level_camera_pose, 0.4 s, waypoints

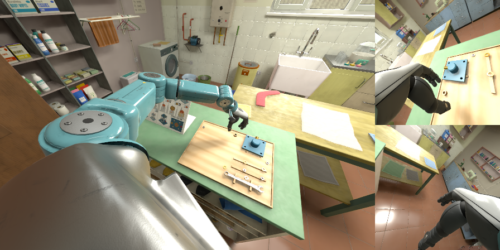R 536 316 -241, 0 100 0, 92 0 39, 96, tips 15 -12 123, 21 106 124, 4 106 125. L 250 468 454, 0 100 -1, -95 -1 -30, 53, tips 15 -13 125, 24 -81 125, 6 -80 125. Base. Head 53 45. Camera 1459, 0 70 71, 100 0 0
R634579190500600500592500539096t500500500i500500500m500500500 L563617363500600499405499470053t500500500i500500500m500500500 B500500500 E500500

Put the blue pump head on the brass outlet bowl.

L593623356500600500400499509053m500499500
